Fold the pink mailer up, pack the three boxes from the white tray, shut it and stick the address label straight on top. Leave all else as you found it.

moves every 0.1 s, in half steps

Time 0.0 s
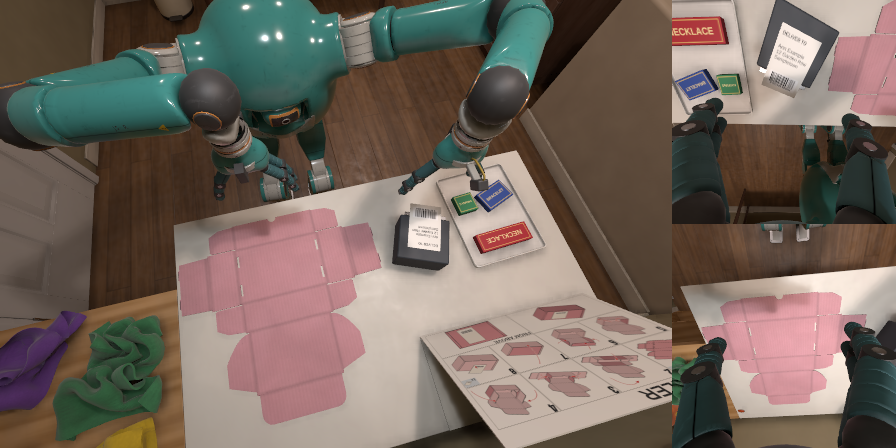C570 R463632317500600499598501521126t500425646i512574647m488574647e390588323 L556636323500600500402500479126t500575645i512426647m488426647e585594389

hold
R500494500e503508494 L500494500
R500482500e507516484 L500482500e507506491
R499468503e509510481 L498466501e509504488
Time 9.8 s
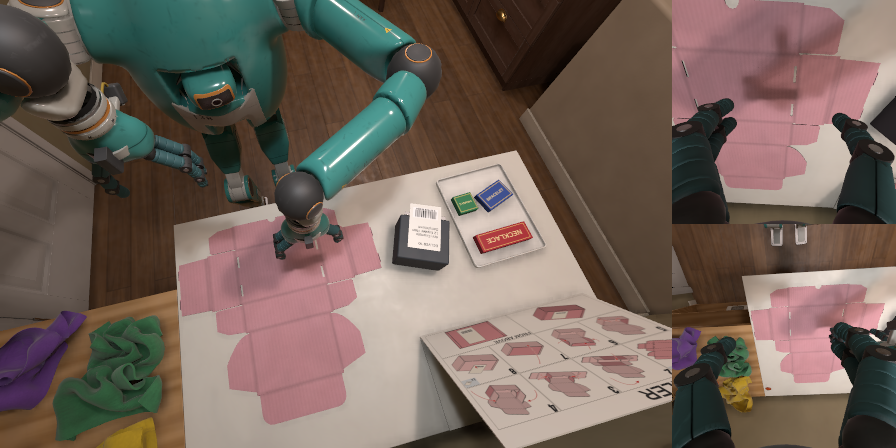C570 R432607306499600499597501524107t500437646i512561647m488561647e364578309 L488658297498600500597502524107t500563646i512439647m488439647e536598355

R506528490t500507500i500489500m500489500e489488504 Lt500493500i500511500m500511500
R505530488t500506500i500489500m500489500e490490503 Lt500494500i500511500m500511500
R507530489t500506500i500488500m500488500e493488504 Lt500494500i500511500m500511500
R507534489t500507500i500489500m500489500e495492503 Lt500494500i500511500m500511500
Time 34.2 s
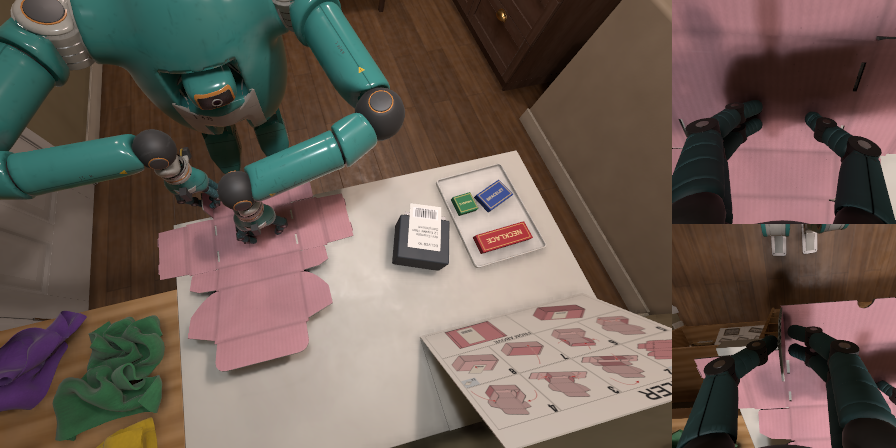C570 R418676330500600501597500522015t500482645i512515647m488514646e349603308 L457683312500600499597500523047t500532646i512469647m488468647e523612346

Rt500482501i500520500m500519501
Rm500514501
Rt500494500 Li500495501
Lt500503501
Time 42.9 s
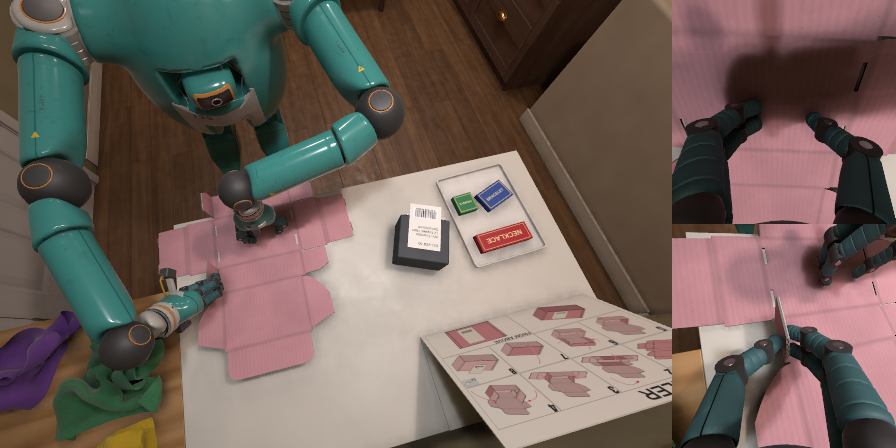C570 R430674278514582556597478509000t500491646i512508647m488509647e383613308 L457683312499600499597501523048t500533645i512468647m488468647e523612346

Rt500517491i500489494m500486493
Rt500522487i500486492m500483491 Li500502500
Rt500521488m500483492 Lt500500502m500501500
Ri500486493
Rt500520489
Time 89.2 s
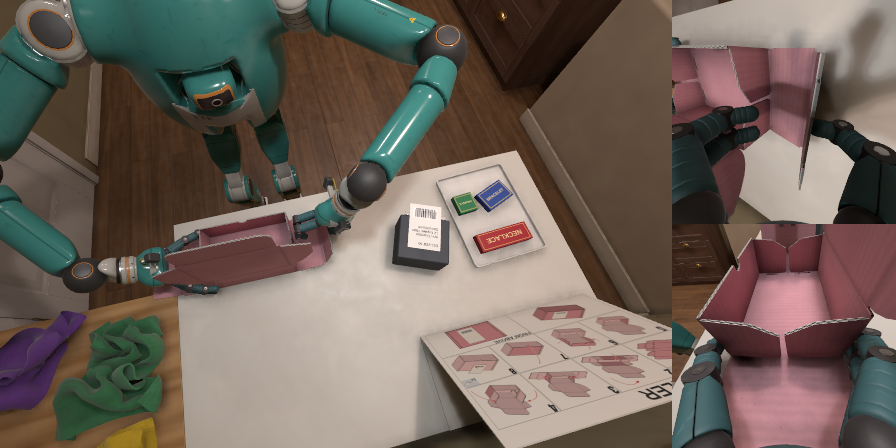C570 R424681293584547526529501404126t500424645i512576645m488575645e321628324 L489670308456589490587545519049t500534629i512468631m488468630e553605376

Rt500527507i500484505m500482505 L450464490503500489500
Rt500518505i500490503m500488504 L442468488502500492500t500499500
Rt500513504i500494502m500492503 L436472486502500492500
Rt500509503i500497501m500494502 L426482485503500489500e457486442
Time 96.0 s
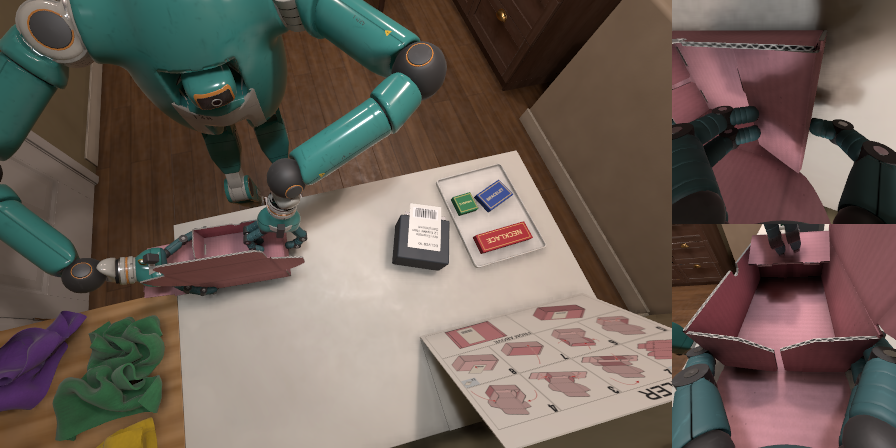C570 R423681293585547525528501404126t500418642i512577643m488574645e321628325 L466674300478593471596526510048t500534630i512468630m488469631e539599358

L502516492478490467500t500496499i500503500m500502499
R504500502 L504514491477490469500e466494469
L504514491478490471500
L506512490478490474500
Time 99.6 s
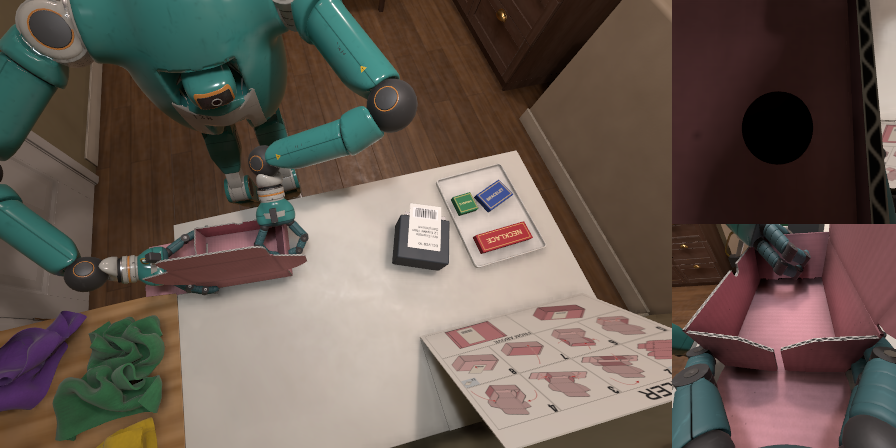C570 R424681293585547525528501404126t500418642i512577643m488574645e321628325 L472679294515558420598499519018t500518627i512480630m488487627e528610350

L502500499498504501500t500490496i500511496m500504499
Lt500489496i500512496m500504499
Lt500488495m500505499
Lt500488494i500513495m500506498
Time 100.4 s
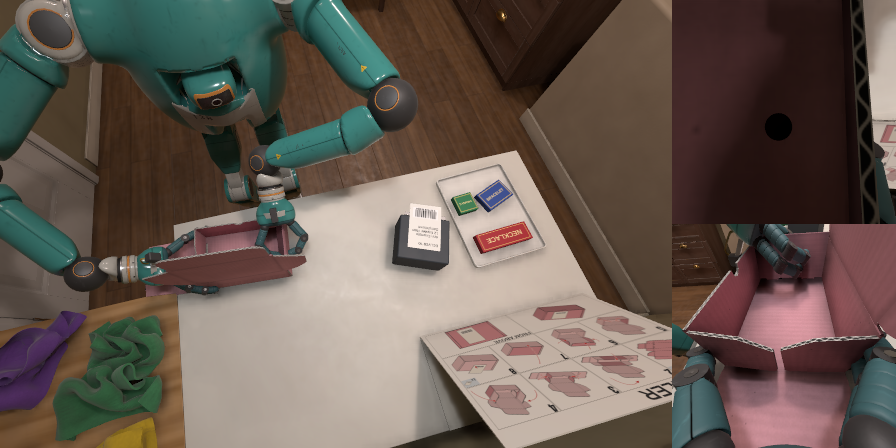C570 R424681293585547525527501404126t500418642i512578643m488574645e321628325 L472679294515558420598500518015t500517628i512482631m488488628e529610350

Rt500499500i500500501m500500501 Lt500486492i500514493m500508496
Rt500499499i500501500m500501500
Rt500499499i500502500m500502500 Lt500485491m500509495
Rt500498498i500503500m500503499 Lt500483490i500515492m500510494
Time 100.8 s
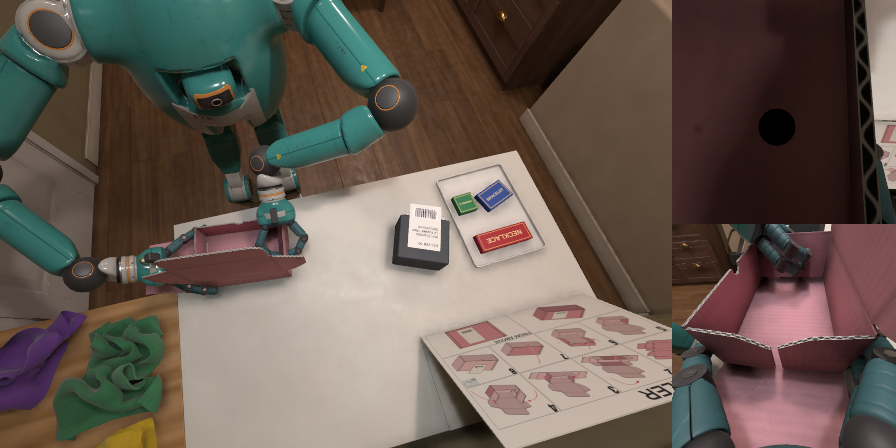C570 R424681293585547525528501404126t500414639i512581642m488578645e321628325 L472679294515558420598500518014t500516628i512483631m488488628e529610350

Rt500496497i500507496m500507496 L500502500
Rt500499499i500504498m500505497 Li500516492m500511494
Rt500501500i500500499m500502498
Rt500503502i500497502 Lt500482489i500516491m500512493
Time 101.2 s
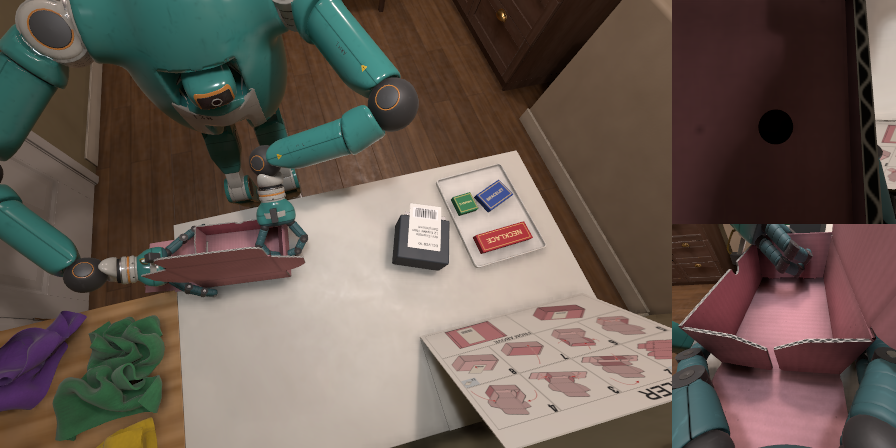C570 R424681293584547526529501404126t500412638i512584641m488582642e321628324 L471679294514558420598500517013t500516628i512483631m488488628e529610350

Rt500503502m500499501
Rt500503502i500498501
Rt500503502 Lt500481487i500517490m500513492
Rt500503502
Rt500504502
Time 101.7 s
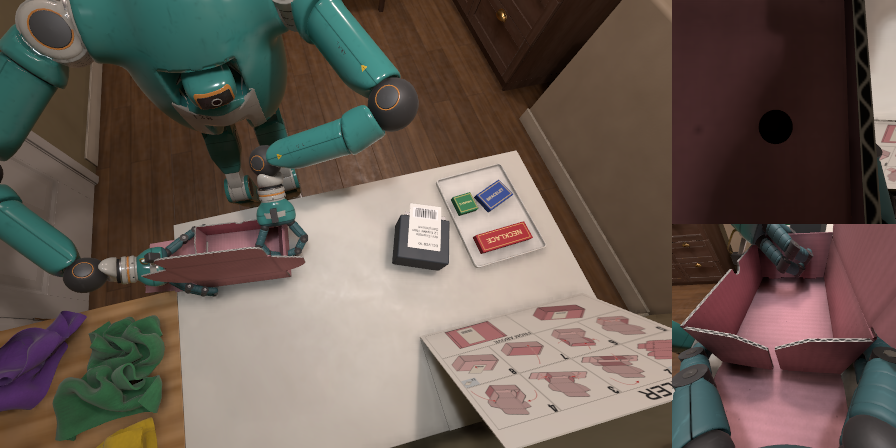C570 R424681293584547526529501404126t500414639i512582642m488582643e321628324 L472679294515558420598500518013t500515628i512483631m488488628e529610350

hold
Rt500504502
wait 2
Rt500496497i500506496m500506495
Rt500495496
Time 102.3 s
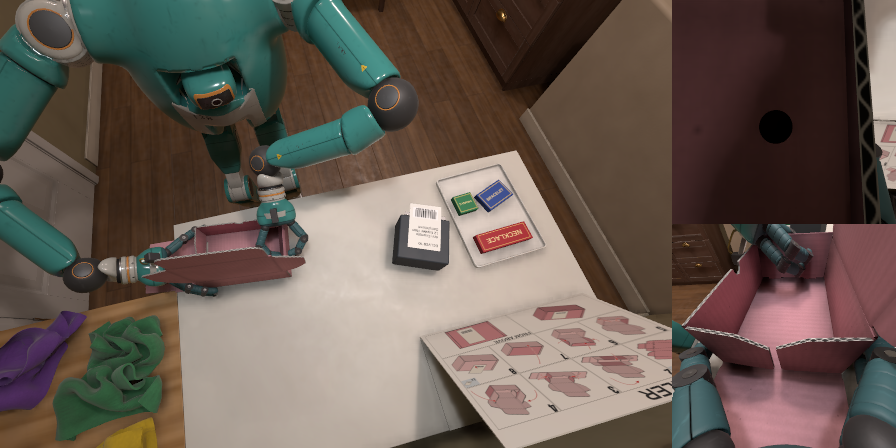C570 R424681293584547526529501404126t500414639i512583641m488582642e321628324 L472679294515558420598500518013t500515628i512483631m488488628e529610350

Rt500494496
Rt500496497m500503498
hold
Rt500502501
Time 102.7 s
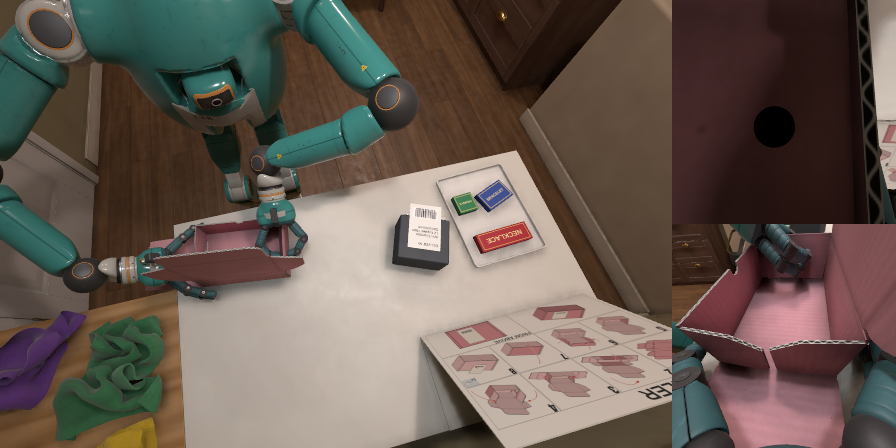C570 R424681293585547526529501404126t500408634i512588638m488588638e321628324 L471679294514558420599500517012t500515628i512484631m488488628e529610350

Rt500503502
R497500499
R492496498
R477490497t500501501
R463480496t500501501
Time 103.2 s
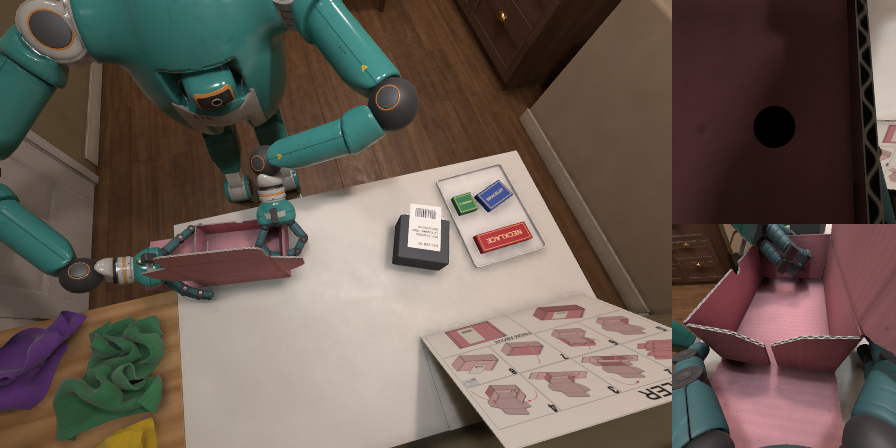C570 R421680293584547526529501404126t500411636i512588638m488588638e320627325 L471679294514558420599500517012t500515628i512484631m488488628e529610350

R450464494e467486519 Li500517491m500514491
R445450493
R442438492
R448430491
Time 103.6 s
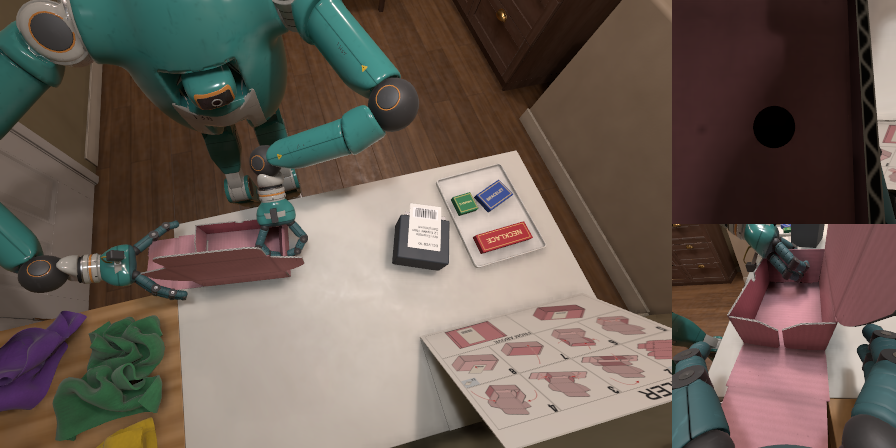C570 R410669291585547525528501404126t500411637i512588638m488588638e312621330 L471679294514558420599500517012t500515628i512484631m488488628e529610350

R458440495
R470456497
R485478497
hold
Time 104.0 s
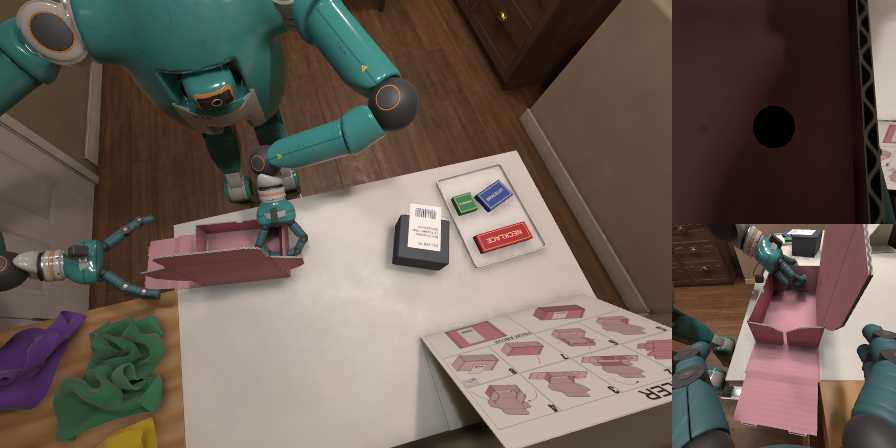C570 R403660290584547526529501404126t500411637i512588638m488588638e308615332 L471679294514558420599500517012t500515628i512484631m488488628e529610350

hold
hold
hold
Rt500502502i500498502m500498502
Rt500507505i500493505m500493505
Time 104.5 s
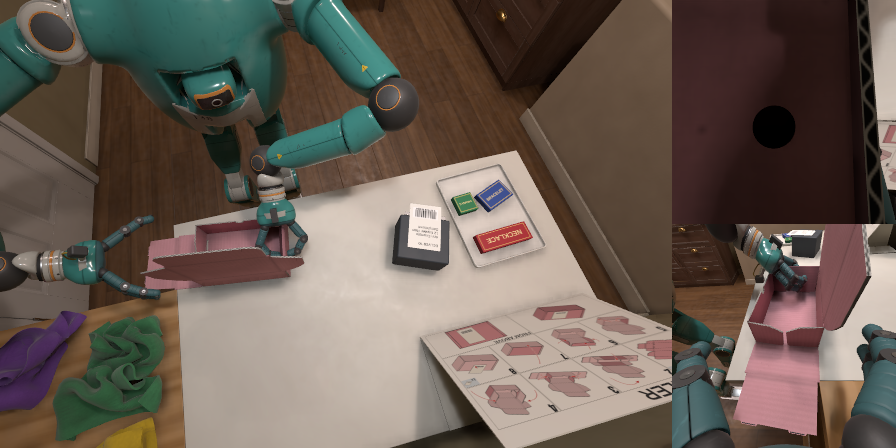C570 R403660290585547526529501404126t500412638i512587639m488587639e308615332 L471679294514558420599500517012t500515628i512484631m488488628e529610350

Rt500511507i500489507m500489507
Rt500511507i500488507m500488507
hold
Rt500504502
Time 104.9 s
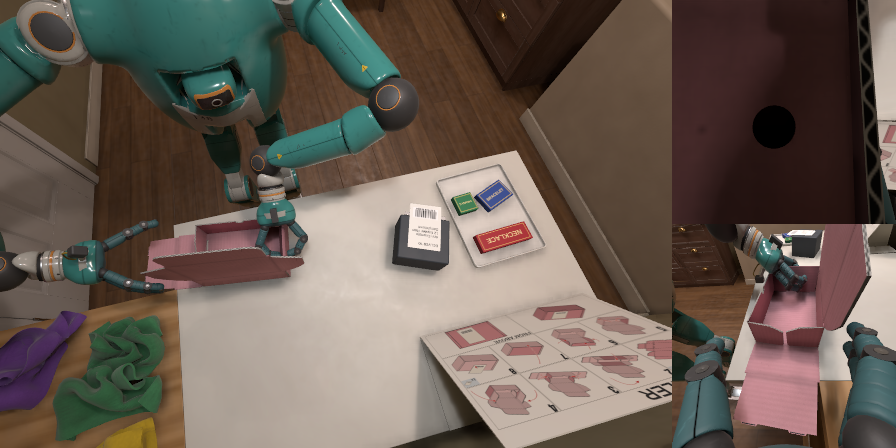C570 R403660290585547526529501404126t500424645i512575646m488575646e308615332 L471679294514558420599500517012t500515628i512484631m488488628e529610350

hold
hold
R499494505t500505500i500495500m500494500
R495486512t500512500i500488500m500488500
R492476518i500489500m500488500
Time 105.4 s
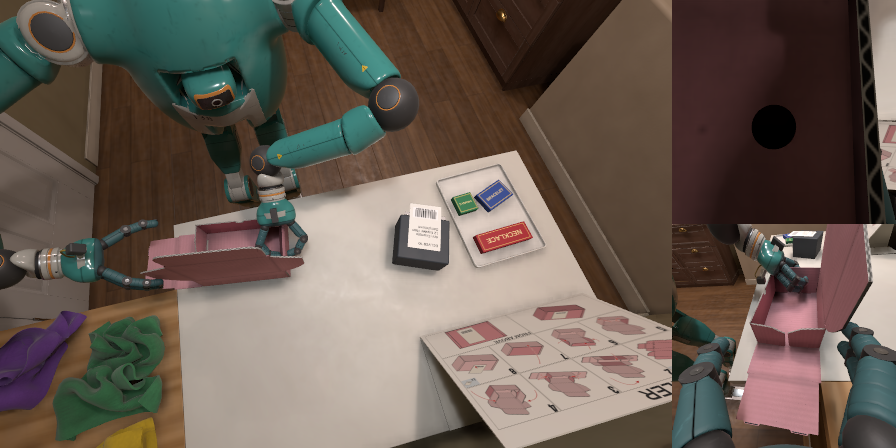C570 R402658291585547526529501404119t500431646i512568647m488567647e307614333 L471679294514558420599500517012t500515628i512484631m488488628e529610350

R492466526t500509500i500500499m500489500
R490460531t500507500i500505500m500489500e478462522
R490460534498498501500t500506500m500489500e482460520
R494466529496494500500t500506500m500489500e488468514 Li500514493m500515491
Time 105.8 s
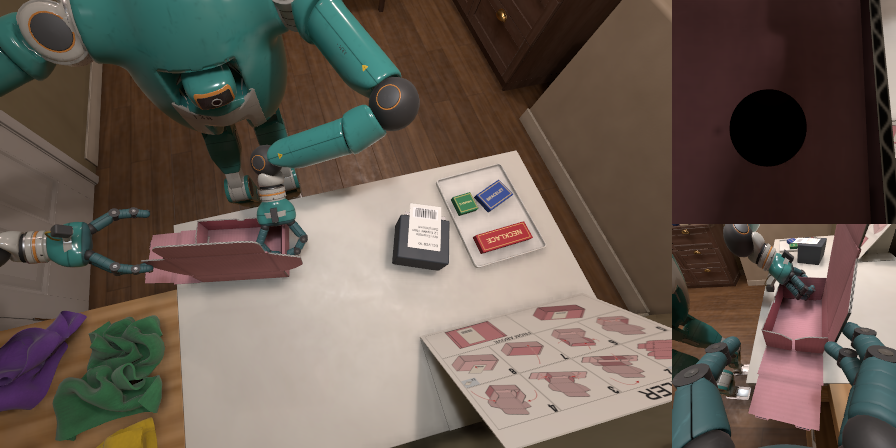C570 R400650298584548525529500404103t500442646i512571646m488553647e302606338 L471679294513558419599500516011t500514628i512485630m488488628e529610350

R501474522492492502500t500506499m500489496
R512484512484486505500t500506499m500489492
R524490505476480507500t500505500m500487486
R531498501475478508500t500505500m500488488
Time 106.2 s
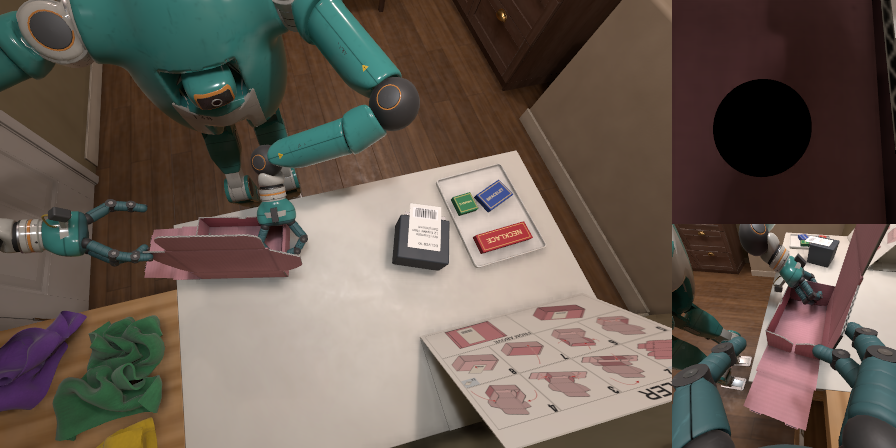C570 R402646301580553528538491408088t500449645i512573646m488537639e303604337 L471679294513558419599500516010t500514628i512486630m488488628e530610350

R532502500473476509500t500505500m500489492
R531502501473476509500t500505500m500490497
R533502501473476509500t500505497m500489499
R536504502472474512500t500505495i500497501m500489501
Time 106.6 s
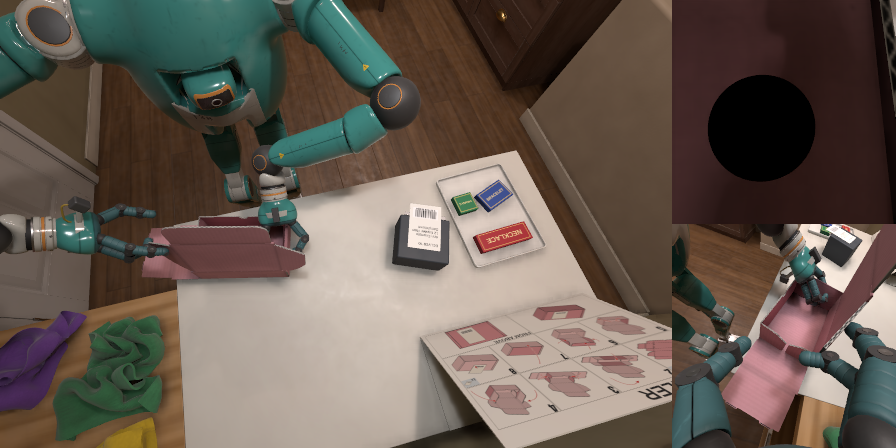C570 R408646300571564528554476419074t500455645i512573645m488520629e308605331 L472679294513557419599500517010t500515629i512486630m488489628e530610351

R538506501472474512500t500506492m500497501
R536506502473474509500t500507490m500497501
R537506504473472509500t500511489m500501503
R540506505472472512500t500509492 Lt500481486i500512495m500513492
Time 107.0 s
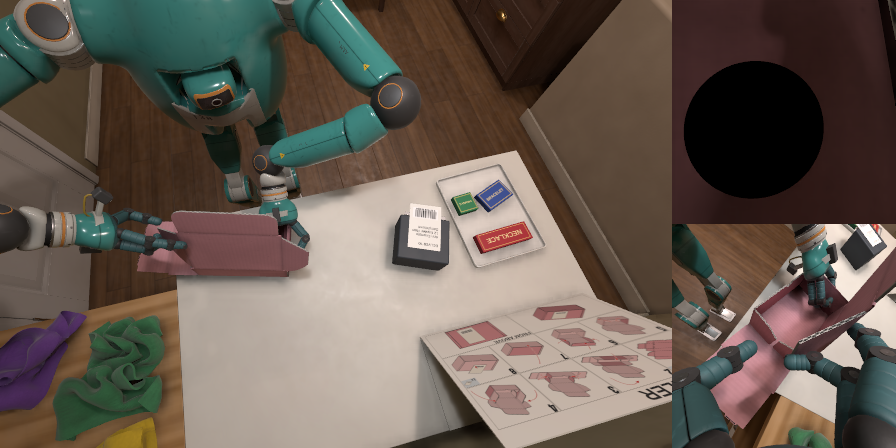C570 R414647300561575525569465436058t500465633i512576644m488505624e315605325 L473679294514557419599501517010t500515629i512486629m488490628e530610351

R540506502472474512500t500506496
R539506503474474511500t500504499
R539508503473472509500t500503500i500493503
R541508503471470510500t500503500 Lm500510493
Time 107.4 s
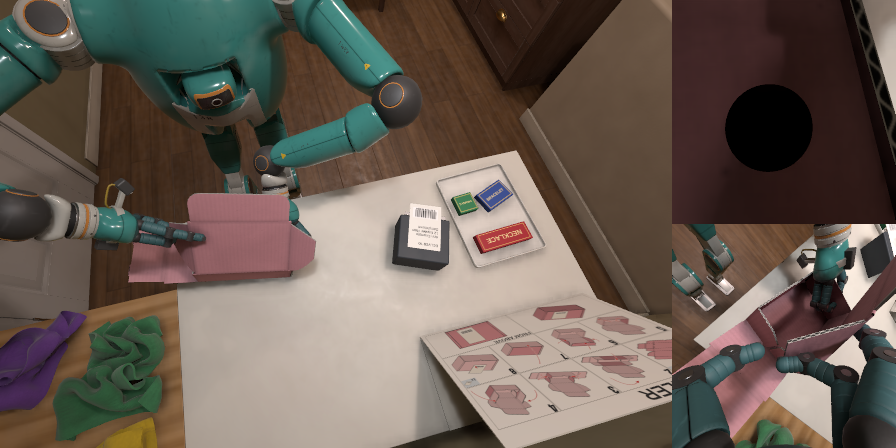C570 R421647300552584518581459457049t500472629i512580643m488498621e322604319 L474679294514558420598501518010t500516629i512486630m488492627e531610351

R541510503472470512500t500504500e550490471 Li500515491m500508495
R543510502472472512500t500508500
R539508503472472512500t500504500i500494503m500507507
R541514506472472512500t500507498i500490504m500504506
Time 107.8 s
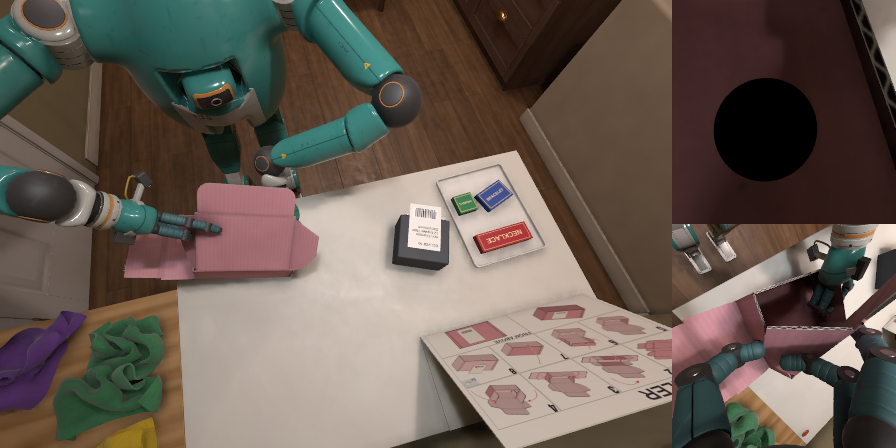C570 R426646299543590507589459481051t500472631i512577644m488503624e330601315 L474679294514558420598501518009t500516629i512487629m488493626e531610351

R547520509473470513500t500508497m500504505
R552526514474468515500
R503500498500500500500 L502502499500500500500
R496504500508504498500 Lm500504498
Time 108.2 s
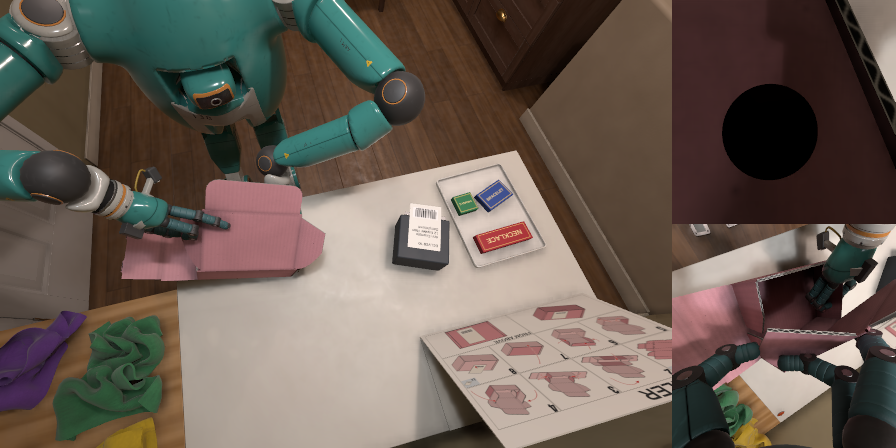C570 R429644297540592499591460491053t500470630i512577644m488503626e333599314 L475679295513560421598503518008t500516628i512488629m488494625e533609353

Rm500502503 Lt500481488
Rt500507498m500500501 Lm500507497
hold
R505506501499496503500
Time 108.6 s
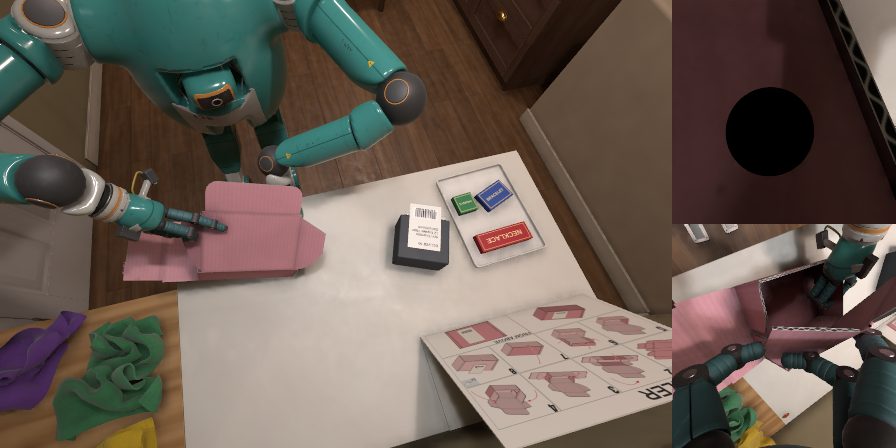C570 R429644297540592498591460492051t500472631i512577644m488504627e333599314 L476679295514560421598502519008t500515628i512487629m488494625e533609353

Rt500503499i500495502
Rt500500501i500501500m500501500
Rt500499502i500502500m500502500
Rt500498505m500504500
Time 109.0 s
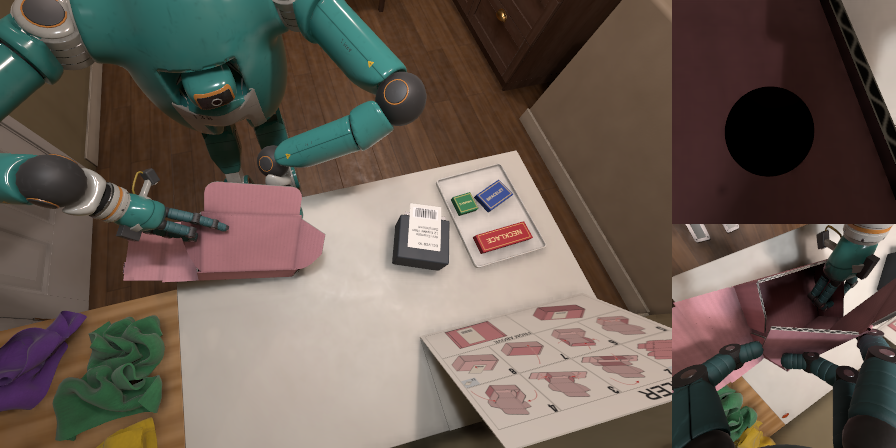C570 R429644297539592498592461492055t500470633i512580644m488504627e333599313 L476679295514560421598502519008t500515628i512487629m488494625e533610353

Rt500499506m500505501
Rt500494511i500497502m500517503
Rt500484511i500494503m500533506
Rt500482507i500493503m500547516
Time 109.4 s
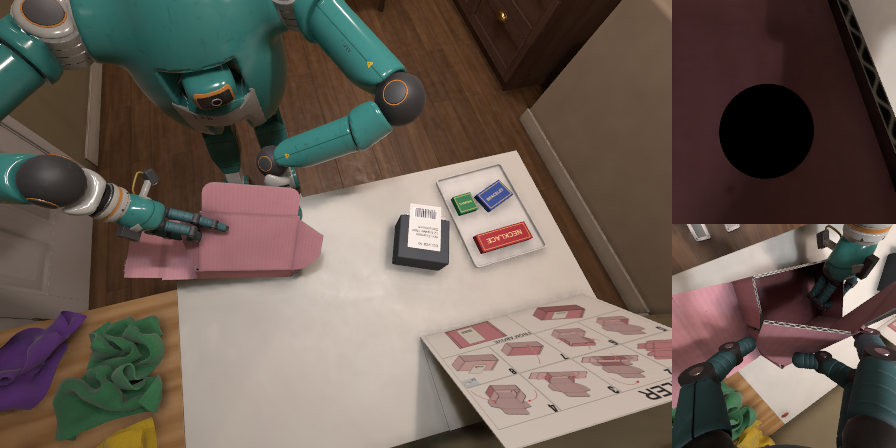C570 R429644297539592498592461493074t500457645i512577646m488520628e333599313 L475679295514559421598501519007t500515628i512488629m488493625e532610352

Ri500494502m500550516 L496500498
Rt500496500i500498501m500545511
Rt500490499i500495500m500512504 Lt500481488i500515492m500514494
Ri500488500m500491503
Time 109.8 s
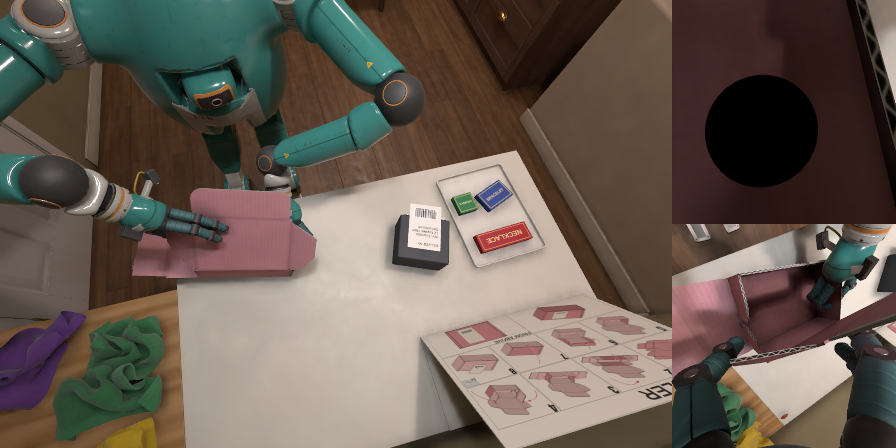C570 R429645297539592498592461493107t500443646i512571647m488563645e334599313 L475679295514559420598501518006t500513628i512489629m488491626e532610352

Ri500488500m500489502
Rt500498500i500488500m500492501
Rt500499500i500487500m500494500
Rt500499500i500486500
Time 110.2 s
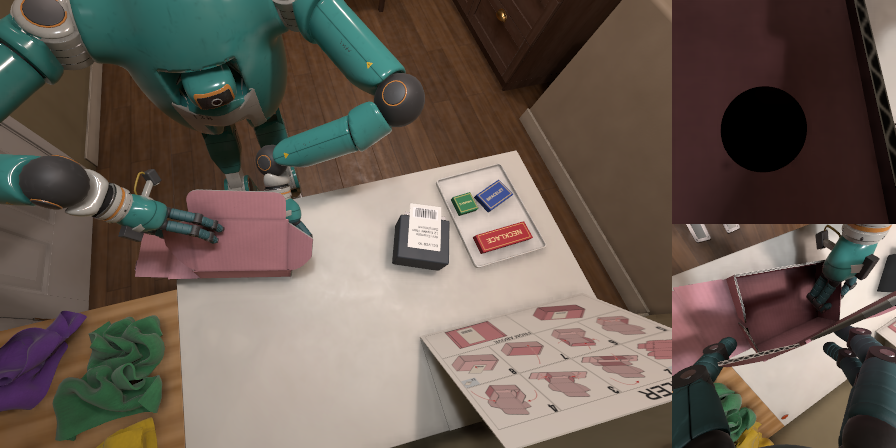C570 R429645297539592499592461493102t500437645i512560646m488552646e334599313 L475679295514559420598501518005t500513629i512490629m488491627e532610352

Rt500511502i500491502m500492501 Lt500482488m500515492
Rt500528502i500482503m500482500
Rt500541498i500471502m500472498
Rt500535496i500470500m500476497
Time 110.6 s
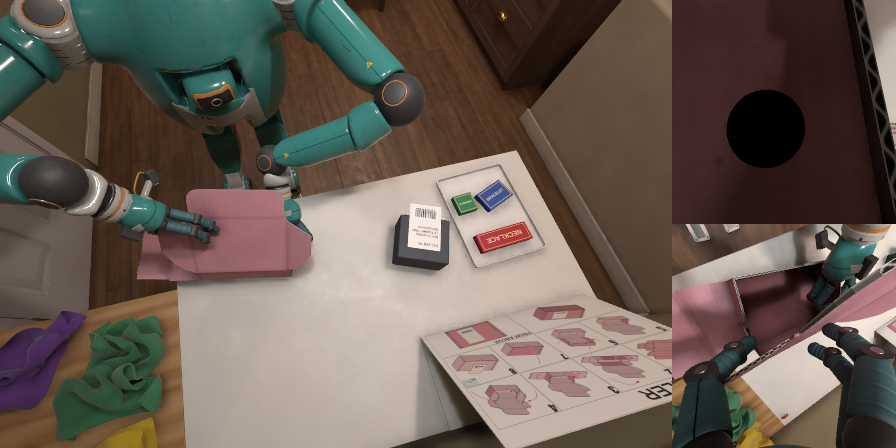C570 R429645297539592498592461493052t500468646i512544648m488530646e333599313 L475679295514559420598501518005t500513629i512491629m488491627e532610352

Rt500525493i500473496m500481495
Rt500509496i500484496m500492493
R497502502t500501498i500489497m500500489
R490502499t500495500i500494497m500504490 Lt500483489m500516491
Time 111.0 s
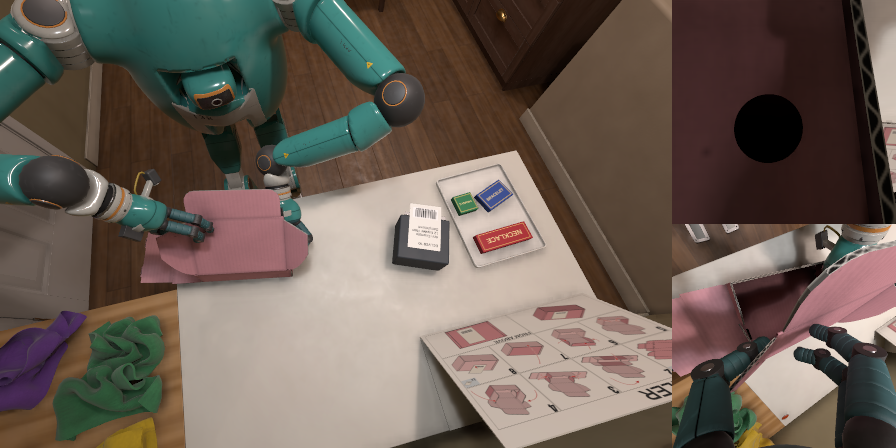C570 R429645297540592498591460492034t500476643i512535646m488518635e333599313 L475679295514559420598501518004t500512628i512491629m488491627e532610352

R482502497t500496493i500491486m500502491
R473502497t500496489i500494488m500502496
R467504496t500496491i500499492m500503499 L504502500
R466506494t500495496i500502498
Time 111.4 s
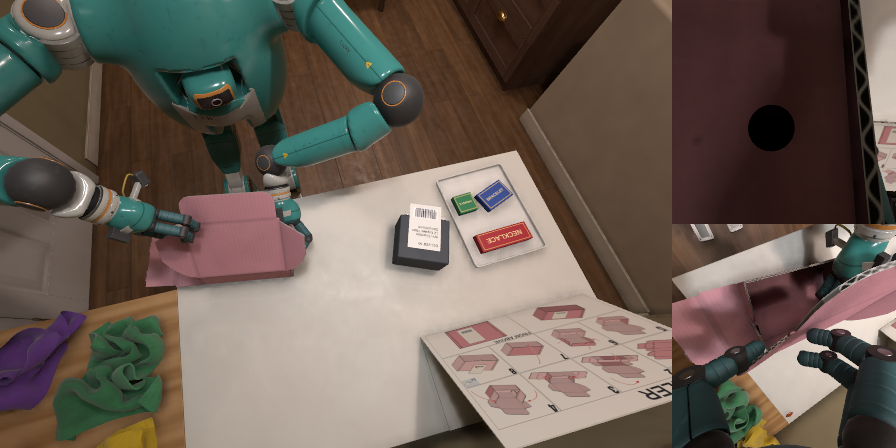C570 R423646296539592499592461493039t500471633i512531635m488521630e329599316 L475679295514559420598500518004t500512629i512491629m488491627e532610352

R464504491t500496499i500502499m500503500 L504502502m500516489
R461502488t500495502i500503502m500504503 L503502505497496499500
R460498484t500489510i500515512m500524516 L503502505
R459496478t500484512m500525516 L501502506
